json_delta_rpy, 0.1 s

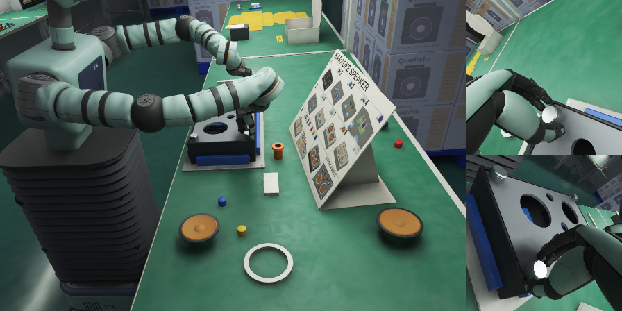R 615 -137 99, 0 1 -100, -50 86 1, 30, tips 13 18 105, 18 61 105, 3 61 105. L 619 143 100, 1 0 -100, -50 -87 -1, 30, tips 13 -18 104, 18 -61 105, 3 -61 105. Base. Camera 672 -1042 612, -10 83 -54, 99 5 -9

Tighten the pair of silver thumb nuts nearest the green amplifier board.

{"right": {"position": {"x": -1.2, "y": -0.2, "z": -0.3}, "rotation": {"roll": -0.4, "pitch": 0.4, "yaw": -0.1}, "grip": 0.26}, "left": {"grip": 0.26}}
